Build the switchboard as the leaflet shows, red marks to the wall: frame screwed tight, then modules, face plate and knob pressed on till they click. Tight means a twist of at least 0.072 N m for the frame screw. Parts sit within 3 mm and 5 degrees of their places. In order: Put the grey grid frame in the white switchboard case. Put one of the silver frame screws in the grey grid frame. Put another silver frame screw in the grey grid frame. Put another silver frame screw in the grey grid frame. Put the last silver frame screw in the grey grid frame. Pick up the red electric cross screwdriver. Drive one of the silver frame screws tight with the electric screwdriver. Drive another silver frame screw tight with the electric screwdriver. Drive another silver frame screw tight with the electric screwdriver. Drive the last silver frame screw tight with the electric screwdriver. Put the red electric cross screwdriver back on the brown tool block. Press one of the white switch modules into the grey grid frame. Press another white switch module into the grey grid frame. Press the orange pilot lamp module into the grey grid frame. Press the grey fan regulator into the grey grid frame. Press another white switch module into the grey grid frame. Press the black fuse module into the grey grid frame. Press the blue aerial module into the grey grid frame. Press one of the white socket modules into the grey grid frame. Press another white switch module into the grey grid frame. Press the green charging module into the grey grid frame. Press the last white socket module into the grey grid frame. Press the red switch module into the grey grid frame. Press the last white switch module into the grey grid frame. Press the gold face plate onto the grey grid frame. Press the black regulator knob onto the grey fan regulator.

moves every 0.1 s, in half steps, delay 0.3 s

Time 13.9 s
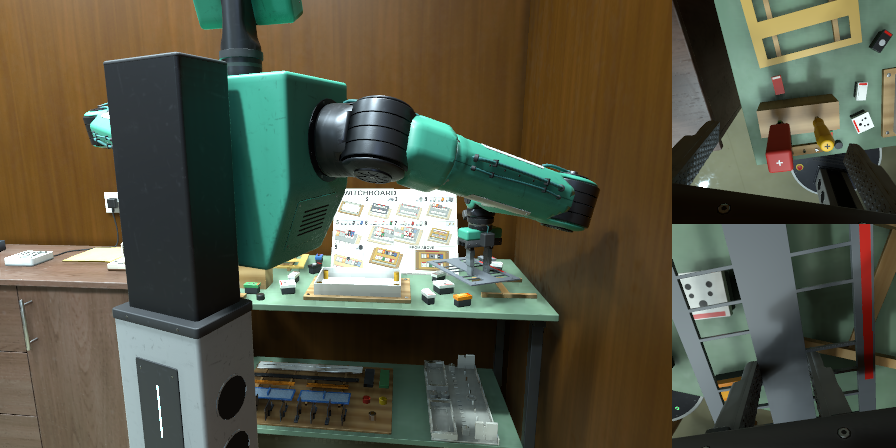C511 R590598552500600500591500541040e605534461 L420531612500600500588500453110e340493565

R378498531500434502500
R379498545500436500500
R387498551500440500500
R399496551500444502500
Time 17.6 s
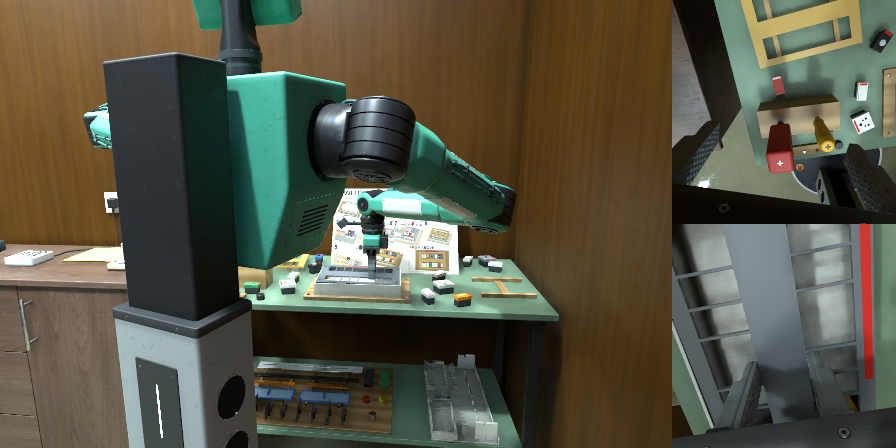C511 R523603569500600504514496599040e582541495 L419531612500600500588500453110e340493565

R499502496494498501500
R499504496494498501500
R500502498
R500500500
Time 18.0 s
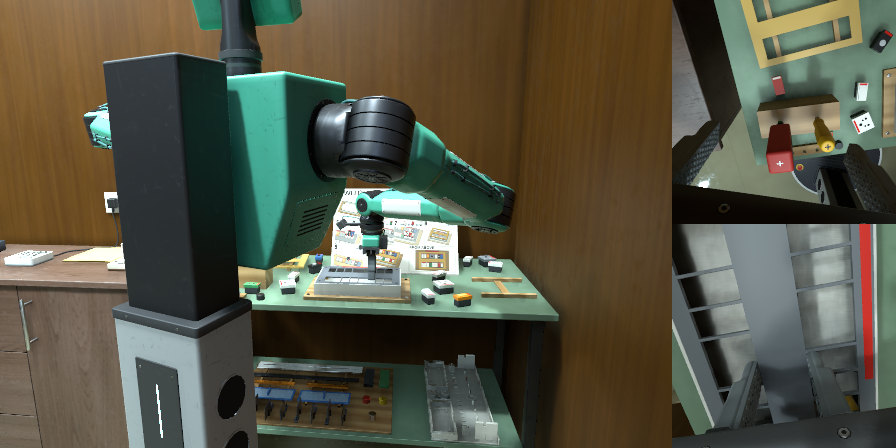C511 R523604569500600502514498599040e581541495 L420531612500600500588500453110e340493565

hold
R500500500500500500500
hold
hold
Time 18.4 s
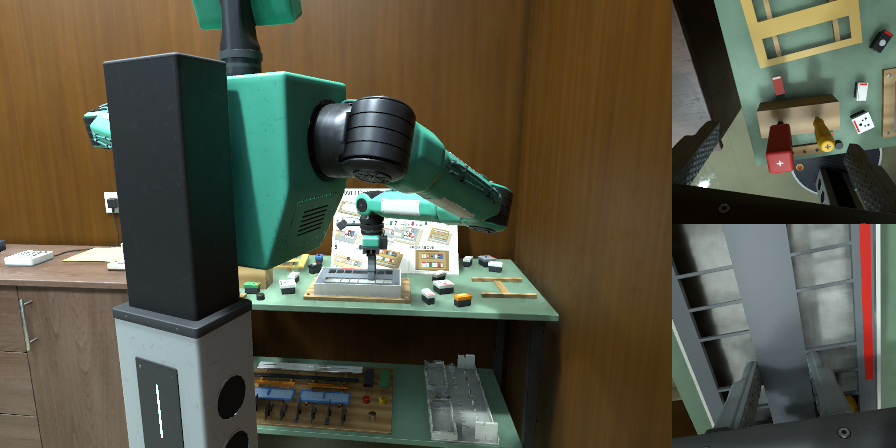C511 R523604569500600500514500599040e580541496 L420531612500600500588500453110e341493565

R501500498500500500512
hold
hold
hold
R501494496 L501496494500498500460
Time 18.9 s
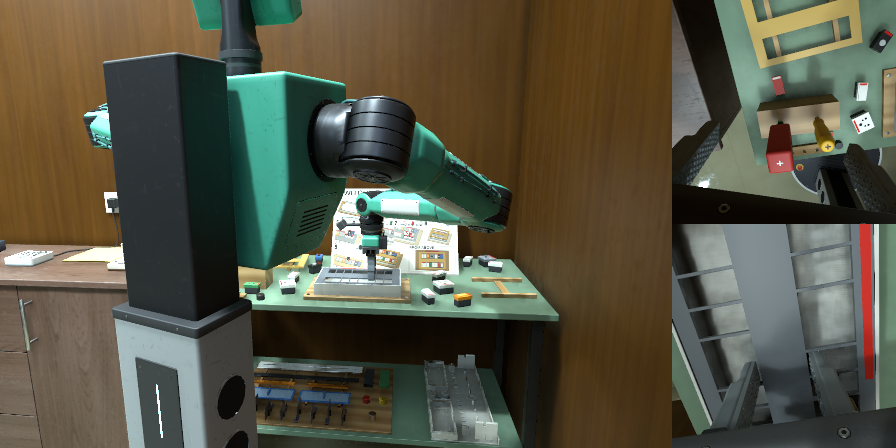C511 R523604570500600500514500599052e580541496 L420531612500600500588500453110e341493565

R501476496 L504496474500496500460
R507454494 L507498451500492500460
R532440478 L512498421500488500460
R562438457 L515496400500482500460
R587444441 L520494384500480500480
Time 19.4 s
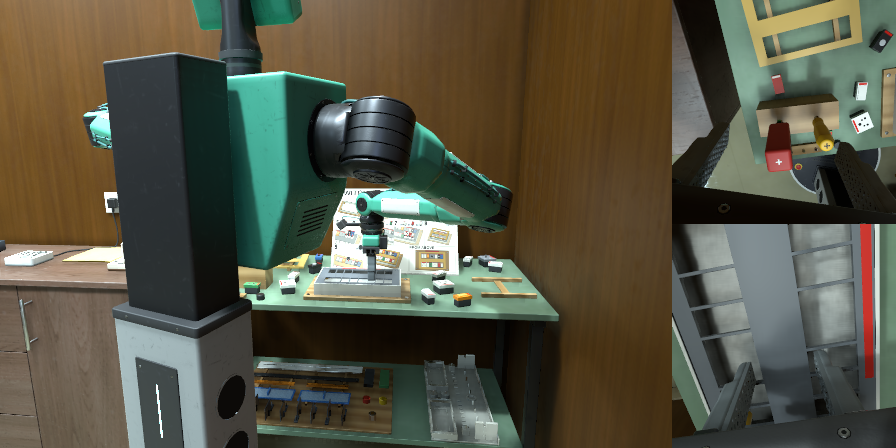C511 R523601569500600500514500599052e581539496 L420531609500600500589500455072e339494564

R599452431e572466421 L522496376500478500500
R603458431e568466414 L522498374500478500500
R603458431e561466412 L518502377498478500500
R595462434e552470414 L516520383498480499500
